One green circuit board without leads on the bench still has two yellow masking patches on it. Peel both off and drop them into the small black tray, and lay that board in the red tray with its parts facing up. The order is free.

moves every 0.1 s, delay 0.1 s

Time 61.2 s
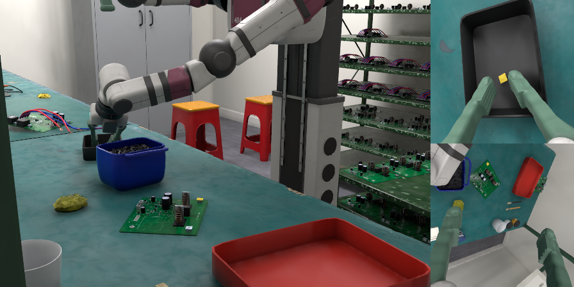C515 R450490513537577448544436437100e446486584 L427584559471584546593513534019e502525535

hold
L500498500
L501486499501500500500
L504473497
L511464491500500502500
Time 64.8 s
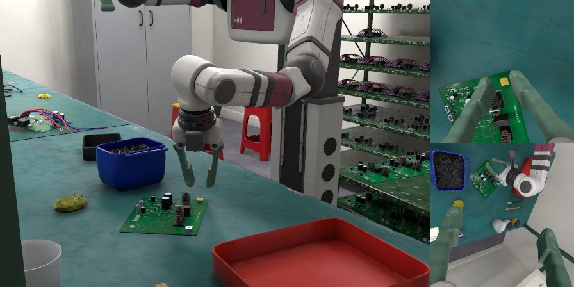C515 R451490513537577448544436437100e446486584 L493582480503597525599500489022e543531497

L500515500499500500500
L500509500
L500504500
L500502500
L500502500500500500487
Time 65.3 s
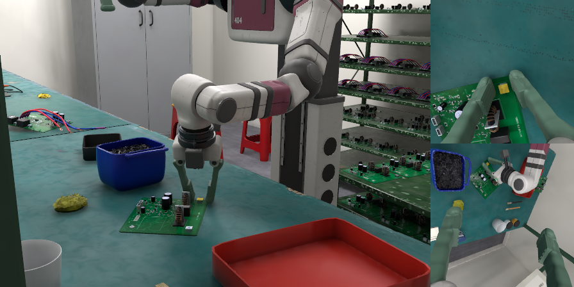C515 R450490513537577448544436437100e446486584 L493588480503597524599500489022e543533498

hold
hold
hold
hold
hold
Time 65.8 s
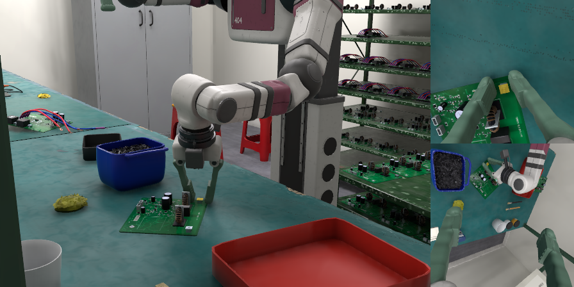C515 R451490513537577448544436437100e446486584 L493589480502597524599500489016e543533498

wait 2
L500500500
L500497500500500500497
L500493500
L500487500
L500481501
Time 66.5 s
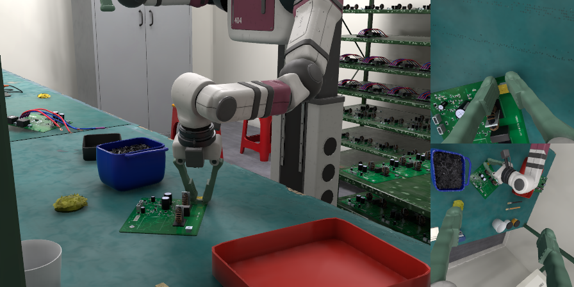C515 R450490513537577448544436437100e446486584 L493587480503597524599500489011e543533498

L500477501
L500478500
L500486500
hold
hold
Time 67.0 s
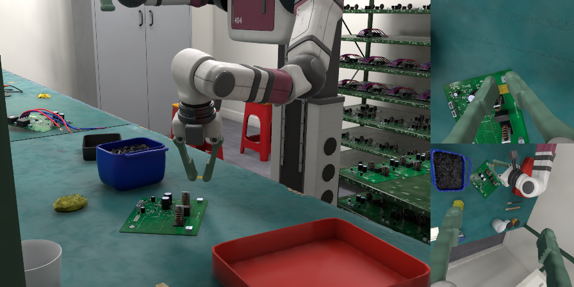C515 R450490513537577448544436437100e446486584 L493577480502597524599500489011e544530496

hold
L491495506502496502500
L482488513503491504500
L473480521503488506500
L467473527504487507500
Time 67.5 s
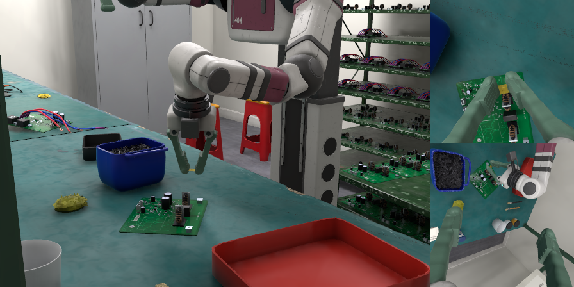C515 R451490513537577448544436437100e446486584 L488574484496596526600504498011e543530496

L466472530505487507500
L466474532505488506500
L465478535505489505500
L465483538505490504500
L465489540506490503500
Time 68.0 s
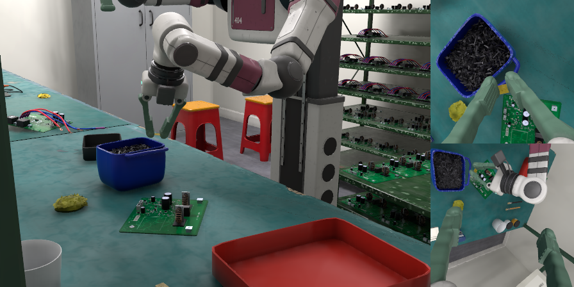C515 R451490513537577448544436437100e446486584 L468560502479593531596515522011e534531501

L466495541507491503500
L467500542507492502500
L468505542507492501500
L469509543508492500500
L471512543508493499500
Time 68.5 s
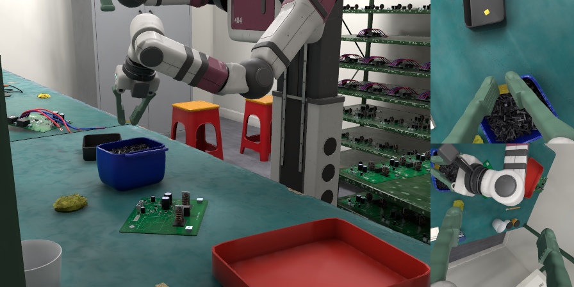C515 R450490513537577448544436437100e446486584 L451559522471588538591514538011e521534514

L472515543508493499500
L474518542508493498500
L475520542508493498500
L476521542509493498500
L478523542509492497500
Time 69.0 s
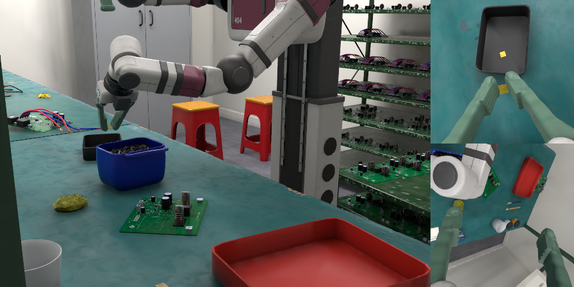C515 R450490513537577448544436437100e446486584 L434569549468582548585502553011e511533529

L479524539510492496500
L485520529509493496500
L492513518506493497500
L496506508
L499502501
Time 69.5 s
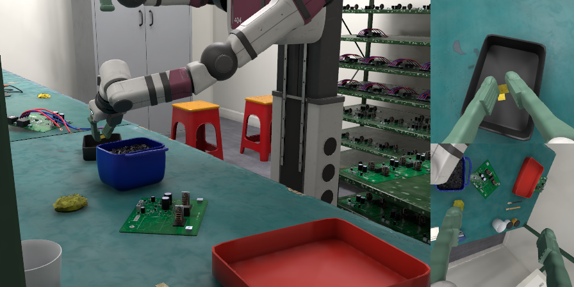C515 R450490513537577448544436437100e446486584 L425578565467576556577488563011e503527536

hold
hold
hold
L500500499501500500500
L500504500
L500509500
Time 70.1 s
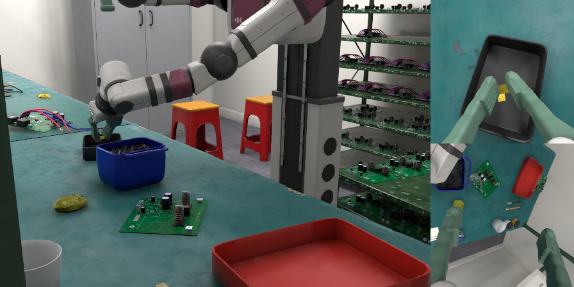C515 R450490513537577448544436437100e446486584 L425579565467576556577488563011e503527536

L500511500
L500508500
L500505500500500500511
hold
hold
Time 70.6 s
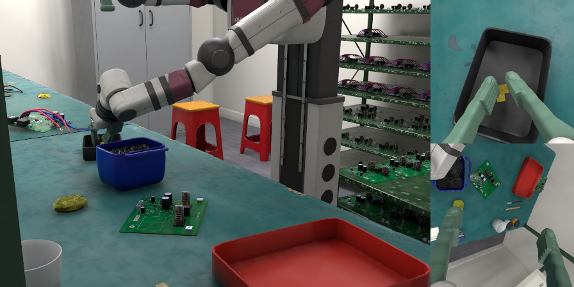C515 R450490513537577448544436437100e446486584 L425583565467576556577487563011e501524536

hold
hold
hold
hold
hold
L498486498503496502500
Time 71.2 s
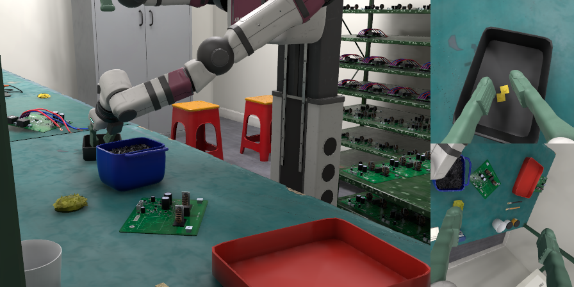C515 R450490513537577448544436437100e446486584 L425583565467576556577487563022e501524536

L495471495506492504500
L494464491509489505500
L492462490511487506500
L491464489512487507500
L489468488512487507500
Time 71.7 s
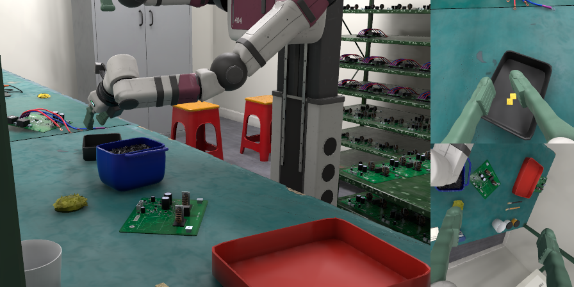C515 R451490513537577448544436437100e446486584 L422567561450564559566484574022e508533536

L488473486512487506500
L488476485512487506500
L488479484512487507500
L488481483512486507500
L487481482512486506500
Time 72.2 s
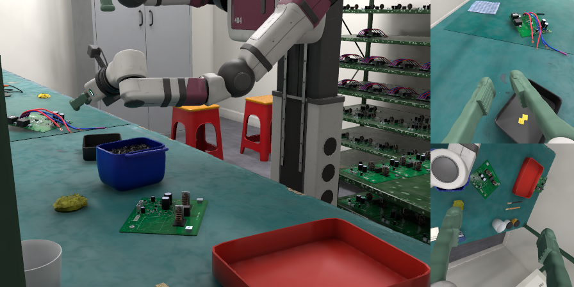C515 R450490513537577448544436437100e446486584 L416554554431545556550474582022e512536534

L487481481511486506500
L486481479511486506500
L486481477511486506500
L486479476511486506500
L486476475511485506500
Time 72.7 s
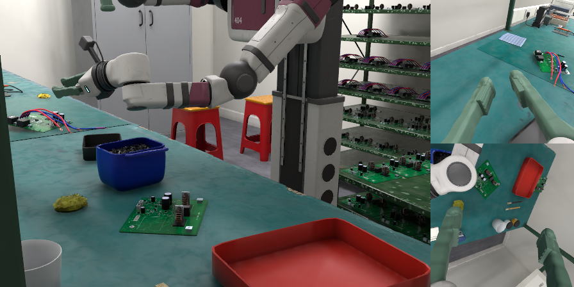C515 R450490513537577448544436437100e446486584 L408542541412523541530459586022e513537533

L486474474510485506500
L486472474510485506500
L487471475510485505500
L488472478510486505500
L492478483508488505500
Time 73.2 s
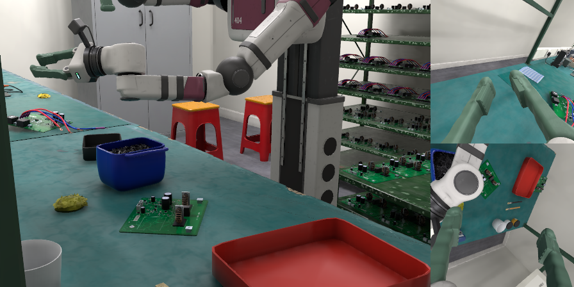C515 R450490513537577448544436437100e446486584 L400527526402507518511444582022e511535532

L495485490506491504500
L498493495
L499498499
hold
hold
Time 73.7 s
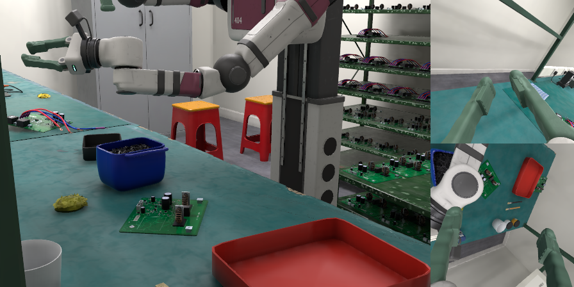C515 R450490513537577448544436437100e446486584 L398522522400502508506438578022e510533532

hold
L501498498501499501500
L502493491505496503500
L505487481509493505500
L508481471514490508500
L513477461519486510500
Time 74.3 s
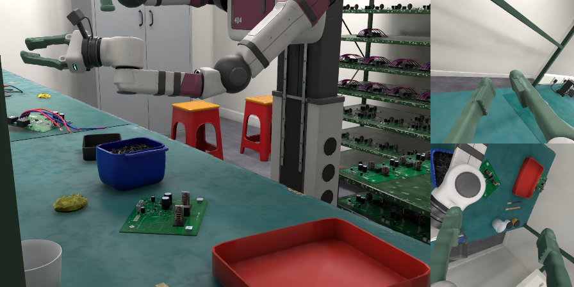C515 R450490513537577448544436437100e446486584 L399518518400497503504433574022e510534532

L519475451524483513500
L526475443528481516500
L535480437533479517500
L544486433537478519500
L551496431541478521500
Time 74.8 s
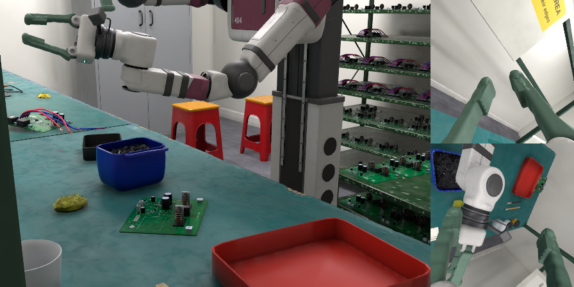C515 R450490513537577448544436437100e446486584 L412506490409479465508407535022e514537531

L556508434543477522500
L558520440545476523500
L558533448546476522500
L555544459546476521500
L551552471545476519500
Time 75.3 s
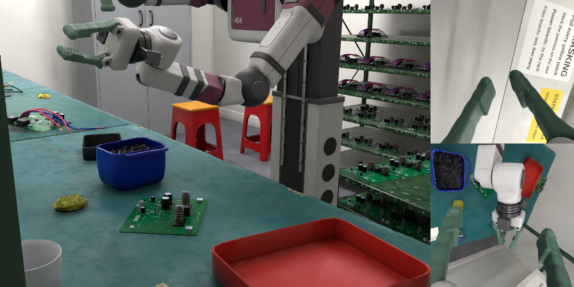C515 R450490513537577448544436437100e446486584 L442514456440496420547417469022e521541528

L546556484544476517500
L542558497543476515500
L538556507540477512500
L534551516537478508500
L531545522534479505500
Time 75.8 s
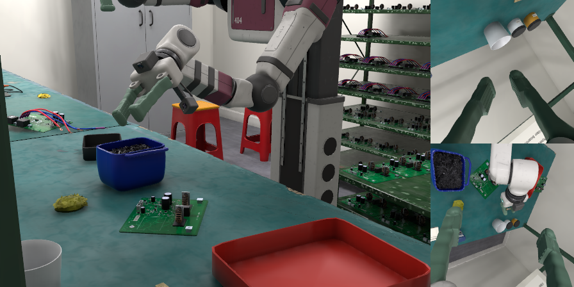C515 R450490513537577448544436437100e446486584 L467544449469550419585475453022e526544527

L528539526531481502500
L525531528527483500500
L522524527523486499500
L518518524520488498500
L515513520516491497500
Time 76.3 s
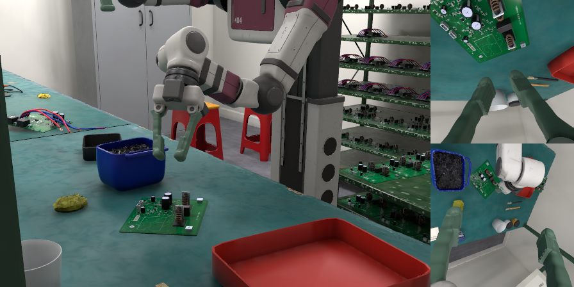C515 R450490513537577448544436437100e446486584 L481563463488586450597500478022e528545525

L511509516511494497500
L508506511507496498500
L504503505504498499500
L501500501
hold
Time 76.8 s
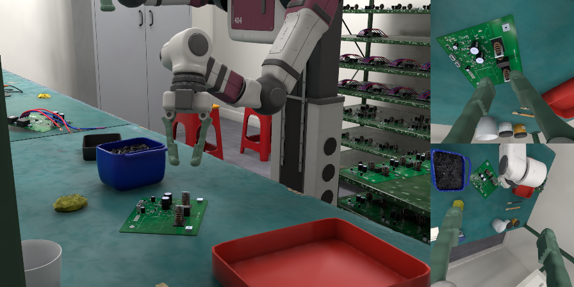C515 R450490513537577448544436437100e446486584 L487568470496594466599500489022e529545524

hold
hold
L500510500500500500506
L500520500
L501522501
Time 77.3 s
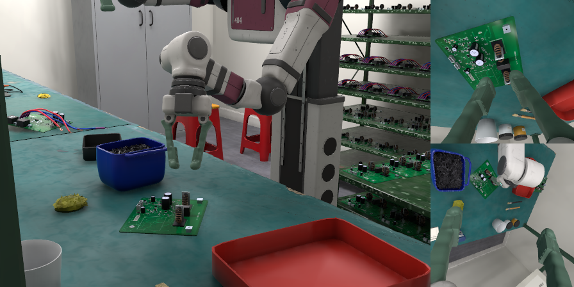C515 R450490513537577448544436437100e446486584 L487571470497594466599500489022e529545525

L500517500
L500510500
hold
hold
hold
hold
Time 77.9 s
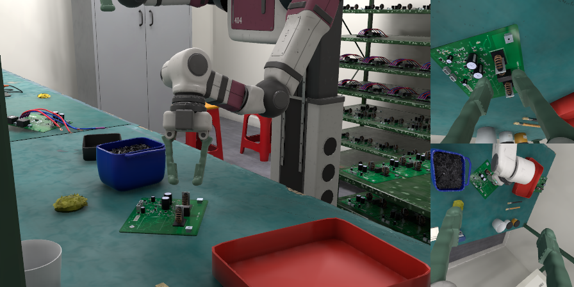C515 R450490513537577448544436437100e446486584 L487577470496594466599500489028e531547527

hold
L500515500
L500528501500499500500
L501522501
L501510500
L500503500
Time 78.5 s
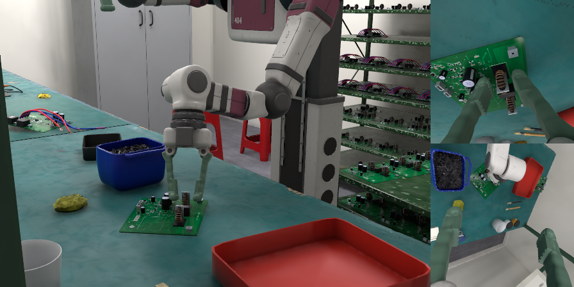C515 R450490513537577448544436437100e446486584 L487585471497594466599500490028e532548528

hold
L500500500
L500500500500500500480
hold
hold
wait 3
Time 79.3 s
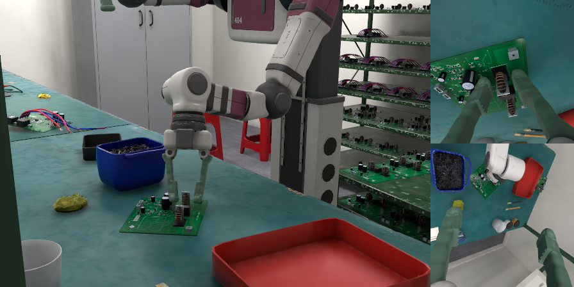C515 R450490513537577448544436437100e446486584 L487586471497594466599500490026e532548529

hold
hold
hold
hold
L500497500
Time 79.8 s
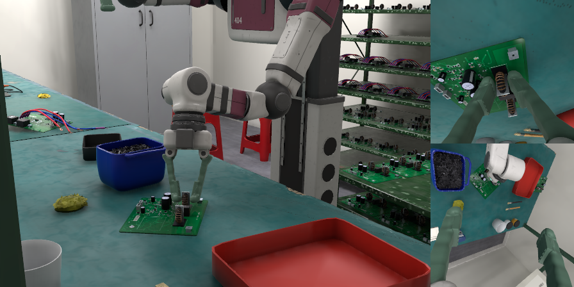C515 R450490513537577448544436437100e446486584 L487586471497594466599500490017e532548529

L500493500
L500485500
L500476500
L500472500
L500472500
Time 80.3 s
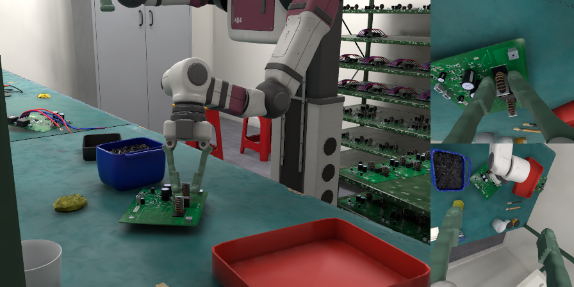C515 R450490513537577448544436437100e446486584 L487580470497594466599500490017e532547527

L500479500
L500490501
hold
hold
hold
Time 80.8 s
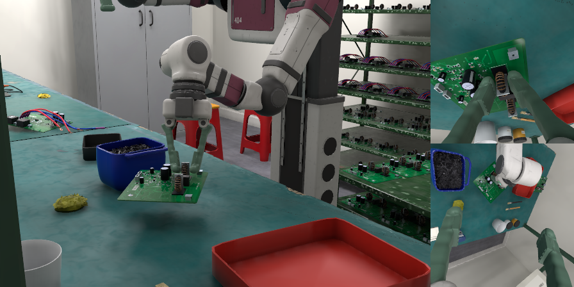C515 R450490513537577448544436437100e446486584 L487571471497594466599500490017e530545525

L510499488500497501500
L522499476500493501500
L531499466500490500500
L536498461499488500500
L538498459499488500500
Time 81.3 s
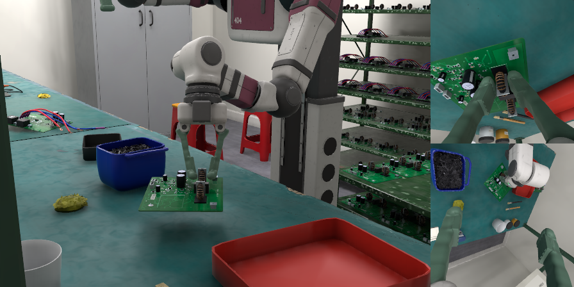C515 R450490513537577448544436437100e446486584 L497571459501594466600500501017e536545517

L538498460499488500500
L538497460499487500500
L538497460499487500500
L537497459499488500500
L537497459499488500500
